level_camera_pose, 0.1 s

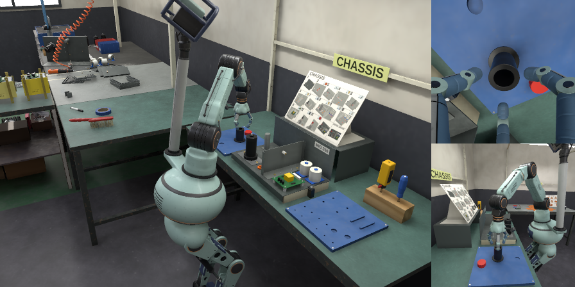R 154 861 1948, 0 100 0, 54 0 84, 66, tips 0 -41 146, 36 20 146, -35 20 147. Base. Camera 961, 0 45 89, 100 0 0
R539715737500600500554500584066t500500500i500500500m500500500 B500500500

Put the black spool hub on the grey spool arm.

R538716737500600500554500584066
